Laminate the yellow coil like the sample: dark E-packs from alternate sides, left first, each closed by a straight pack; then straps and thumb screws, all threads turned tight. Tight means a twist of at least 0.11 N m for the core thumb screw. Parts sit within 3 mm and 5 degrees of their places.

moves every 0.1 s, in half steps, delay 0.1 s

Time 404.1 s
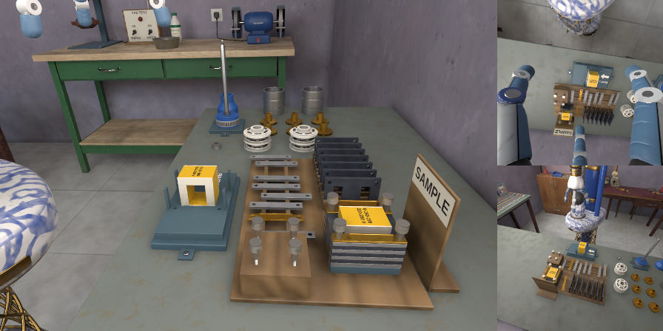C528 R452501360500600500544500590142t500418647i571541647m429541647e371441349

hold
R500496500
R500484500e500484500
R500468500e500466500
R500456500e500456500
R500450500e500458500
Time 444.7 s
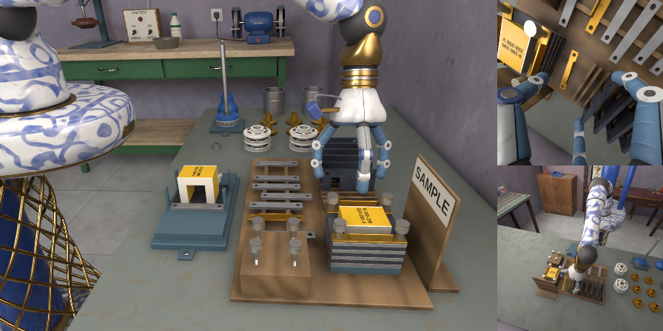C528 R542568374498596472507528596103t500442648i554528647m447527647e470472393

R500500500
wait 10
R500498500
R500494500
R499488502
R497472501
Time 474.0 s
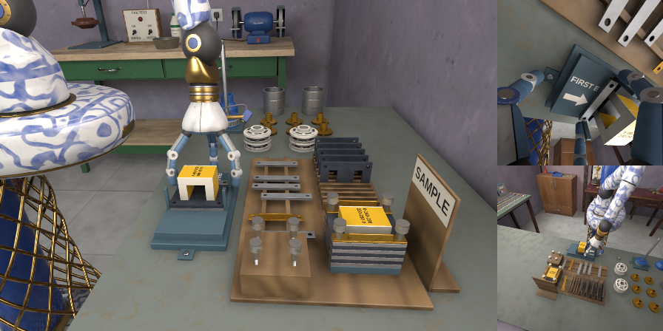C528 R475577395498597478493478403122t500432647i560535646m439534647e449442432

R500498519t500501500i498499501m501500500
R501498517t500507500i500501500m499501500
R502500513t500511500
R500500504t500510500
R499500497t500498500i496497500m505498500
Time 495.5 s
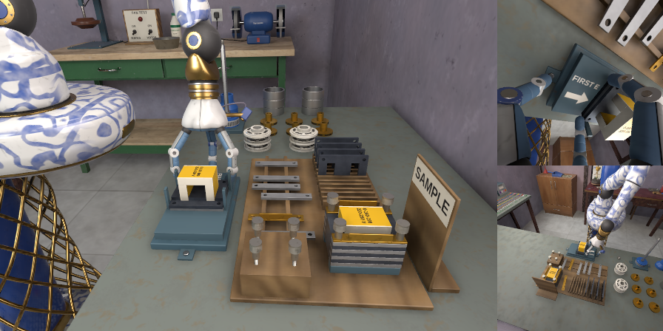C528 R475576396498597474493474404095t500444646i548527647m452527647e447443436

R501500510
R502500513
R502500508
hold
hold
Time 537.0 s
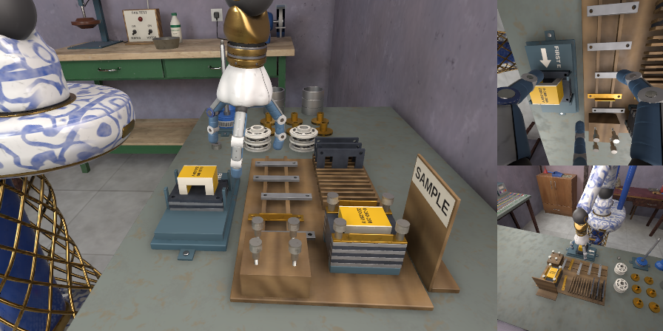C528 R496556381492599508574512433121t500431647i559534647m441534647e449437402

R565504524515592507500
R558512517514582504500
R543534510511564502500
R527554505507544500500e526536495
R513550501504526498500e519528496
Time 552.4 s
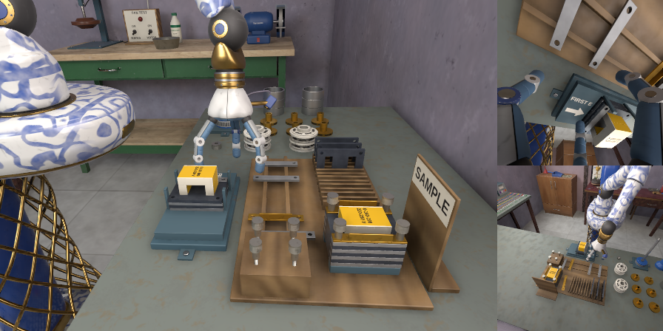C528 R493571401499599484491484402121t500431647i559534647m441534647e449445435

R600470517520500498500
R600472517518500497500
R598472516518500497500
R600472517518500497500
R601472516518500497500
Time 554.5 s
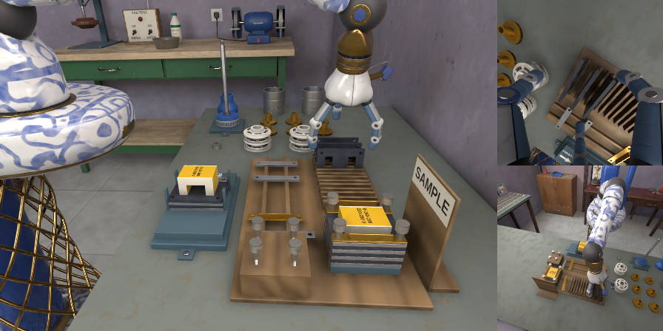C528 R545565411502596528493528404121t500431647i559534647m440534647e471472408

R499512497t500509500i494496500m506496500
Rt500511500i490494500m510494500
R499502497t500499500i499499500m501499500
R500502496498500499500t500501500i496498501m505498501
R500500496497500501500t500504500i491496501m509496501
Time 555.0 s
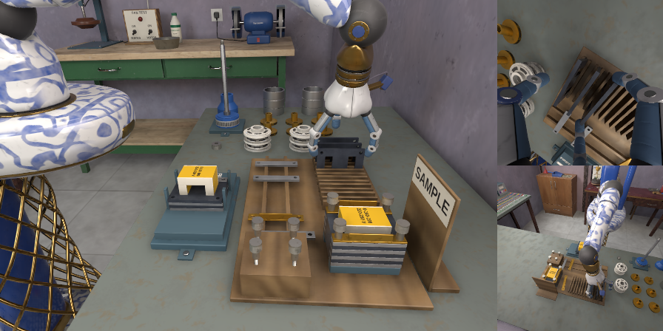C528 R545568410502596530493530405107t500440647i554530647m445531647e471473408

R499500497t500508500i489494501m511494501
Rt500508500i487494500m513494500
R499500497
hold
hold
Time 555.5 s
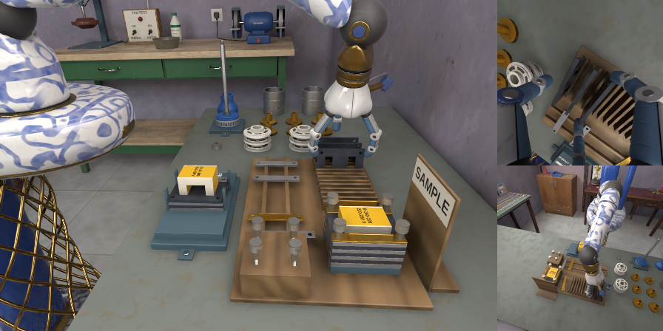C528 R545568409502596528493528404100t500446647i553527647m446527647e471474408

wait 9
R500494500
R498488499
R491482499497500501500
R480476497496500500500
R464474494493502500500e479448527
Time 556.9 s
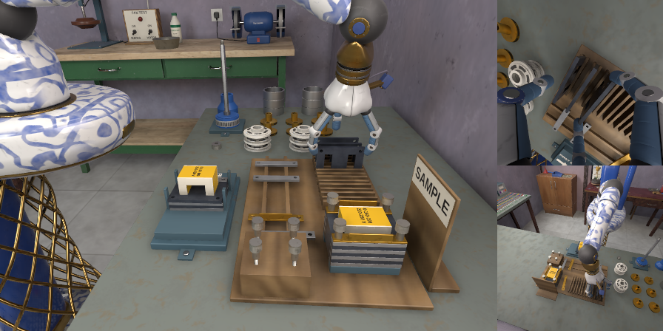C528 R544566409502596528493528404099t500447647i553527647m446527647e471472408

R444476491490502501500
R424482490485502502500
R409486488482502503500
R406488488482504503500
R404488487481504504500
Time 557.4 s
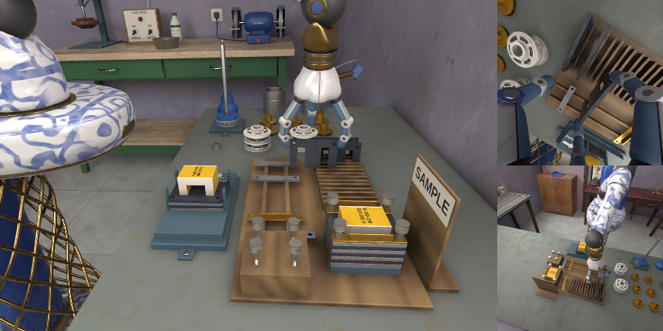C528 R527561406503598517491518402099t500447647i553526647m446527647e462453416

R405488486481502504500
R402488486481502504500
R402490486481504504500
R402490486481504504500
R405490486480504506500
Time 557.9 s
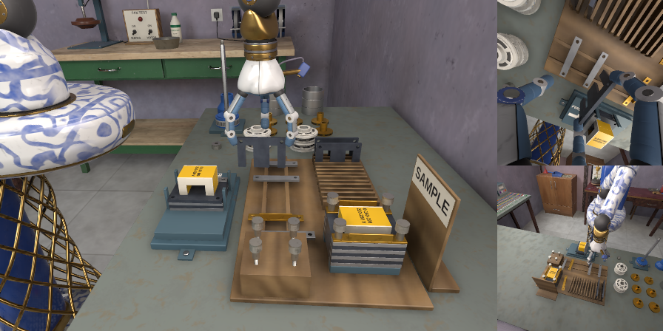C528 R498558402501600499486499401099t500447647i553526647m446527647e444436426

R410492486481504504500
R420496488483502504500
R436500489485502505500
R462504493
R480504497494500501500
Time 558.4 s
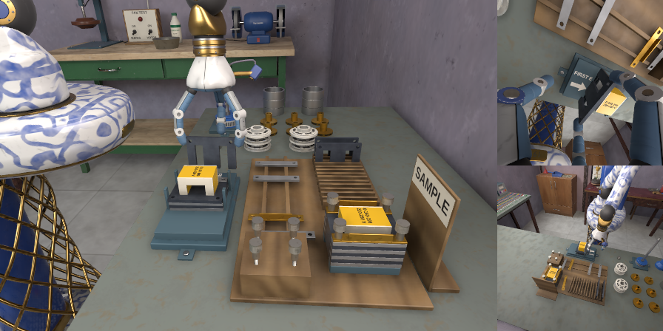C528 R477557399498599485484485402099t500447647i553526647m446527647e435430431

R492502497
hold
R500498500499500502500
R500498500
hold
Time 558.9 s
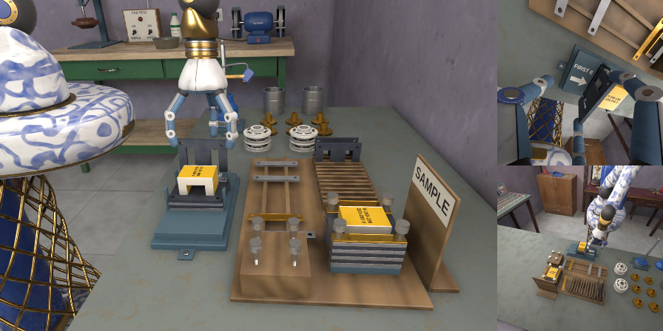C528 R476558398498599484484483403099t500447647i553526647m446527647e434431432

hold
hold
hold
hold
hold
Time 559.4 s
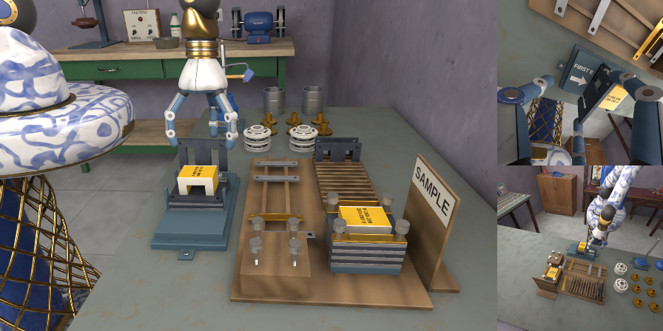C528 R476558398497599484484483403099t500447647i553526647m446527647e434431432

hold
hold
hold
hold
hold
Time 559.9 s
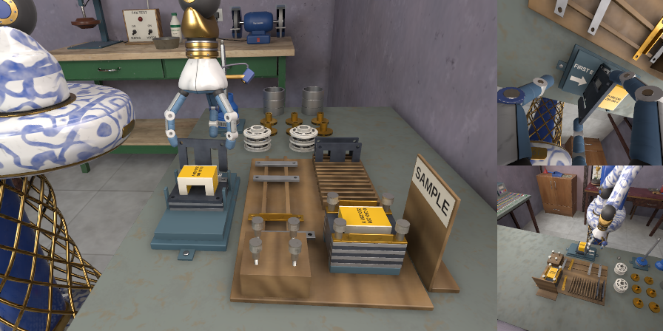C528 R476558398497599484484483403099t500447647i553526647m446527647e434431432

hold
hold
hold
hold
hold
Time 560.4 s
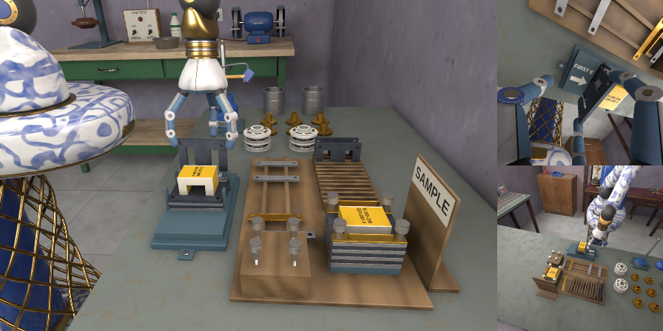C528 R476558398497599484484483403099t500447647i553526647m446527647e434431432

hold
hold
hold
hold
hold
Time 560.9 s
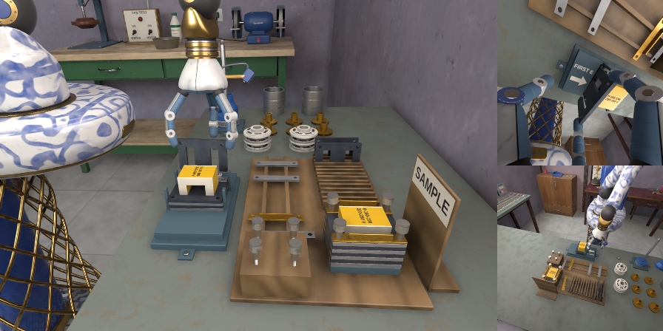C528 R476558398497599484484483403099t500447647i553526647m446527647e434431432

hold
hold
hold
hold
hold
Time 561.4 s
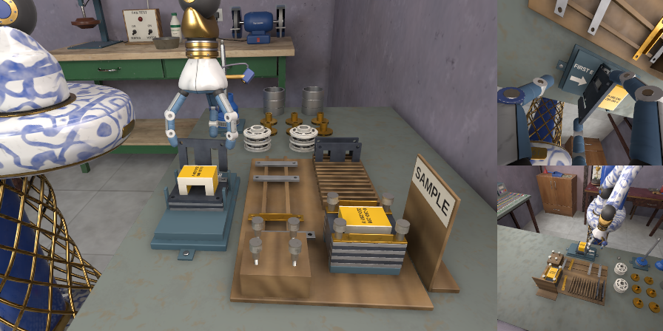C528 R476558398497599484484483403099t500447647i553526647m446527647e434431432

hold
hold
R500500493
R500502486
R499502483500502500500
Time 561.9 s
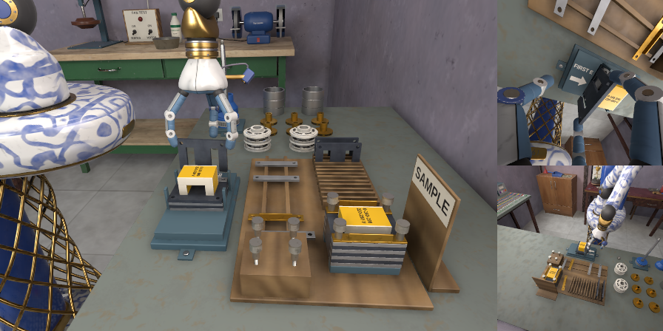C528 R476558398497599483484483403099t500447647i553526647m446527647e435431432

R500502486
R502500489
R504498493
R501498491500494500500
R497500489500490500500
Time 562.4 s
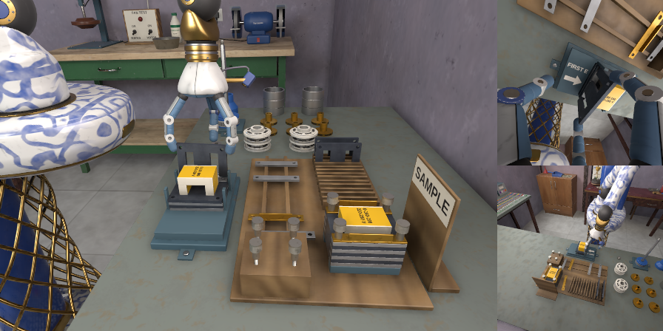C528 R476558394497599484483484403099t500447647i553526647m446527647e436431430

R497500486498490499500
R496502488498490499500
R497504493
R498506499500498500500
R500504507
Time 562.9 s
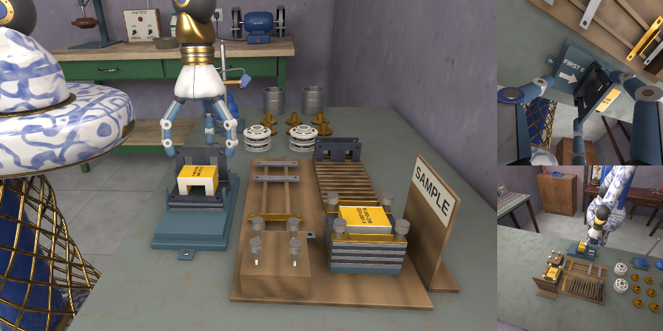C528 R475559391499599483491483402099t500447647i553526647m446526647e437430427

R500502514
R500502519
R500504519
R500502512
hold
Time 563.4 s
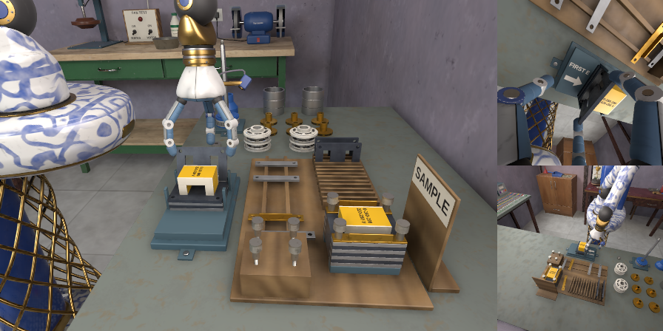C528 R475560395499599483492483402099t500447647i553526647m446526647e437431430

hold
hold
hold
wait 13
R502504508
R503510518
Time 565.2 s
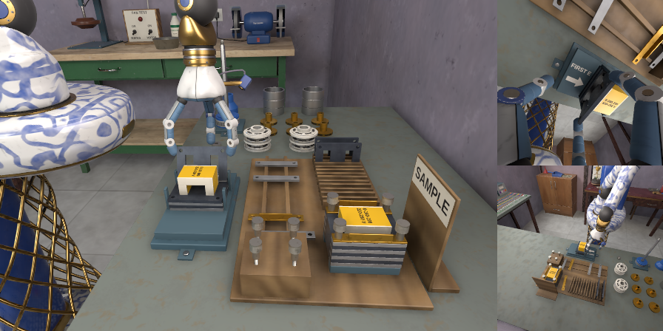C528 R475561396499599483492483402099t500447647i553526647m446526647e437431430

R503522530
R502532534
R502540527
R502540520
R501532510
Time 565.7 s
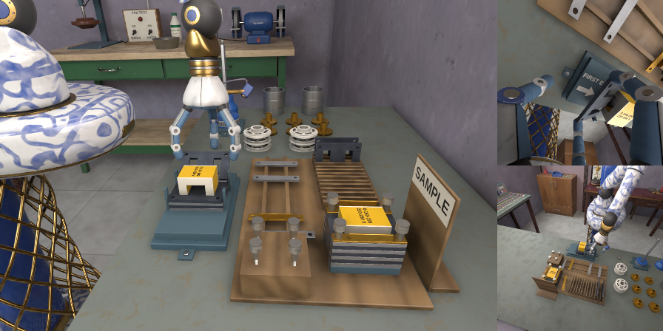C528 R476569403499599483492483402099t500447647i553526647m446526647e442437435

R499522502
R500510493
R498502487
R498498487
R499498490
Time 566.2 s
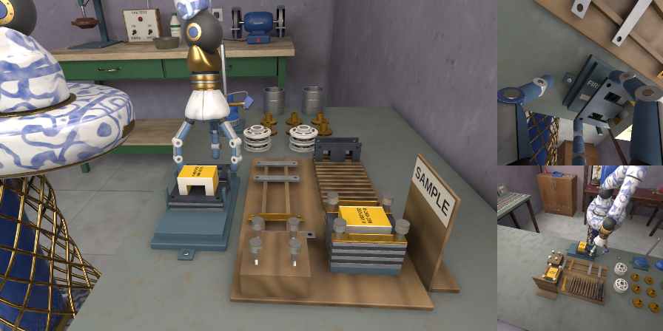C528 R476573403499599483492483402099t500447647i553526647m446526647e445439434

Ri488498500
hold
hold
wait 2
R499498494
R500496488497500501500
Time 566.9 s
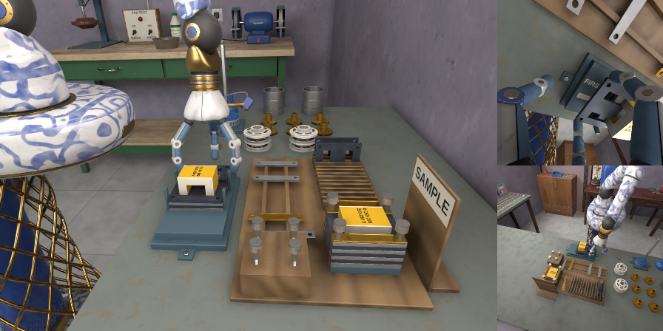C528 R476573401499599483492483402099t500447647i553526647m446526647e445439432

R498498480490500501500
R498502477485500502500
R498502480487500502500
R500500486
R500498493497500501500
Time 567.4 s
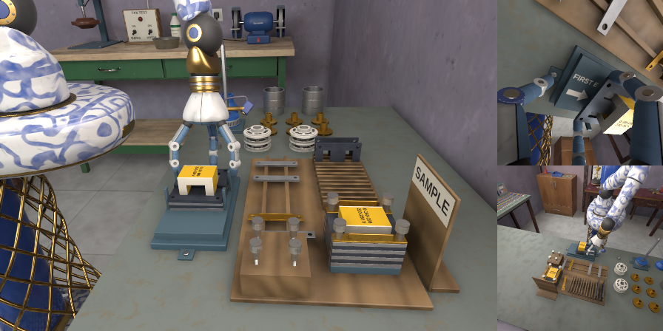C528 R476573396498597475492475404099t500447647i553526647m446526647e445442437

hold
hold
hold
Ri489498500m512497500
Rt500497500i493500500m508499500
Rt500490500i501504500m500504500
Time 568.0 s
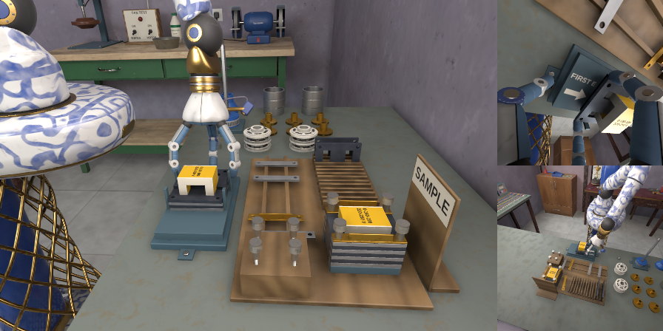C528 R476573396498597474492474404099t500447647i553526647m446526647e445442438

Rt500486500i505507500m495507500
Rt500488500i506507500m495507500
Ri505507499m496507499
Ri502503499m498503499
Rm500502500
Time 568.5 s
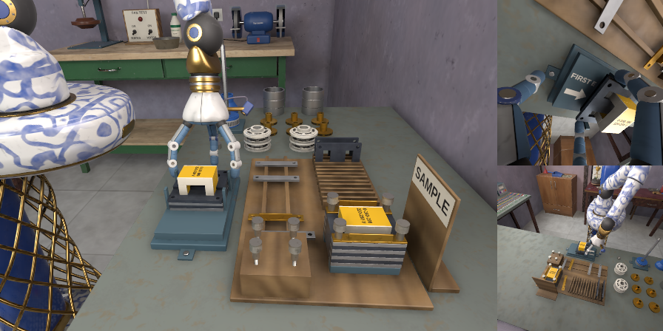C528 R476573396498597474492474404120t500432647i559534647m441533647e445442438

hold
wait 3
R499500502
hold
R500500504m501501500
R500500507
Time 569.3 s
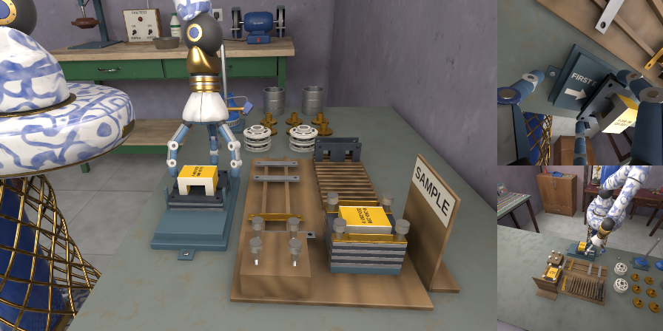C528 R475573396498597474492474404120t500432647i559534646m441534647e445442438

R501500510m500499500
R500500519m500499500
R500500526t500502500i497498501m502498500
R501500522t500508500i492495501m507496500
R500500512t500511500i490494501m510494500
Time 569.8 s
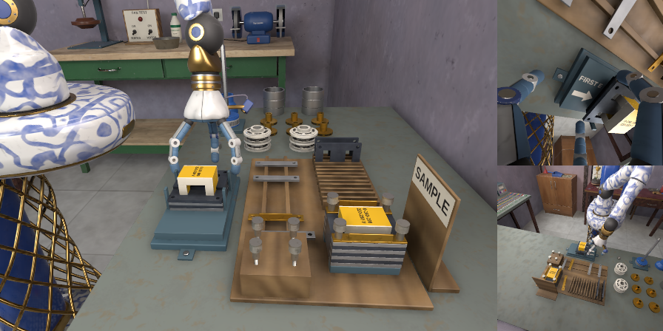C528 R476573401498597474492474404118t500433647i558534647m442533647e443443442

Rt500501500i498499500m502499500
R499500497t500502500i494497500m505497501
R499500494t500498500i498499500m503498500
R499500494t500502500i497498500
R500498496t500503499
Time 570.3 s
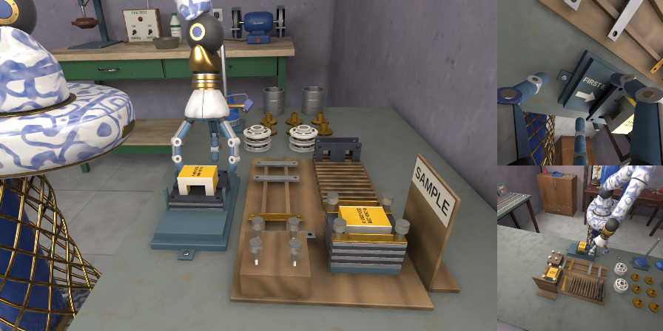C528 R476573401498597474492474404101t500439647i550529647m451529647e443442442

Rt500501500
R499500497t500505500i494497500m505497500
R499500494t500501500i499500500m499500500
R498500487t500503500i498499500m503499500
R500500481i502501500m498501500
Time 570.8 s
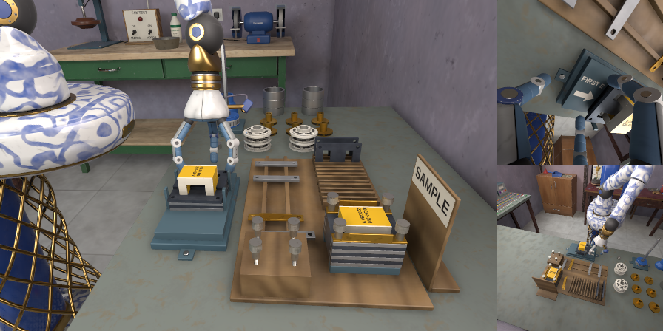C528 R475573400498597474492474404093t500443647i546527647m454527647e443442441

R498500480m498501500
R499500483
R500500488
R500500493
R500500500
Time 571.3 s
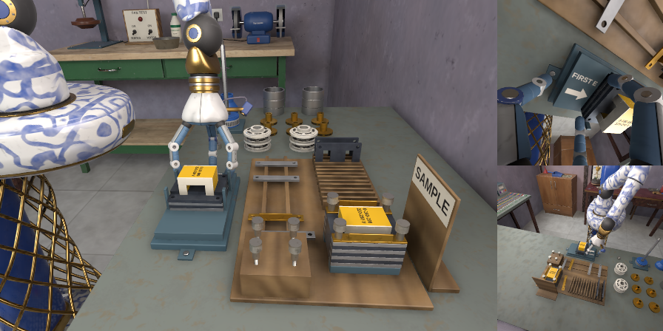C528 R475573396498597474492474404095t500444647i548527647m452527647e445442438

R500500504m500501500
R501500510
R502498513
hold
R501500503
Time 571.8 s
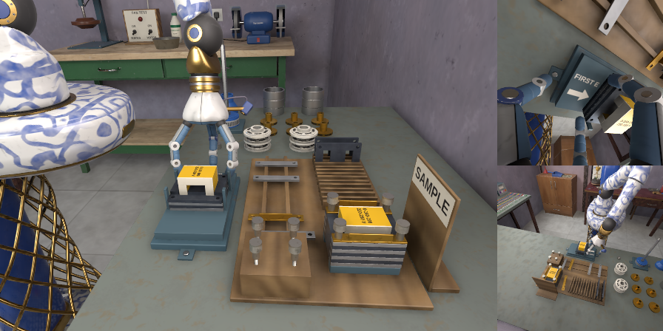C528 R475573398498597474492474404095t500444647i548528647m452528647e444442440

hold
hold
R506488501501492498500t500497500i503502500m497502500
R514474504503480499500t500491500i508505500m492505500
R523454505507466500500t500488500i511506500m489506500
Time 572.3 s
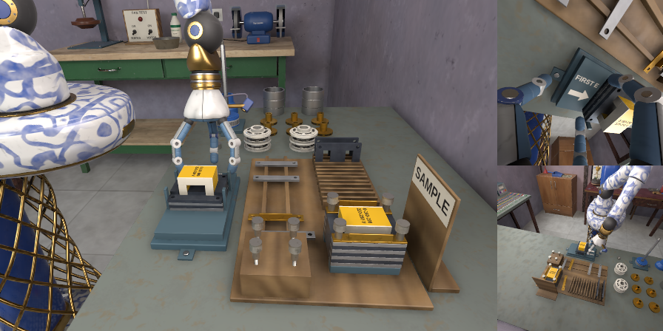C528 R477571398499597475496475403098t500443647i549528647m450529647e444441439

R533442504509452501500
R529446502511438502500i505503499
R518460497511428502500
R508474491511418505500
R501486487512414507500
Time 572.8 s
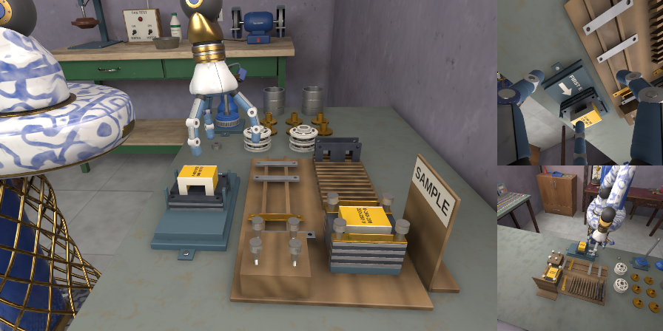C528 R483558398509599487557485419121t500432647i559534647m441534647e436428420

R501492484511412512500
R503494480509410512500
R508496476506408513500
R512496477505408515500
R517496477502410515500
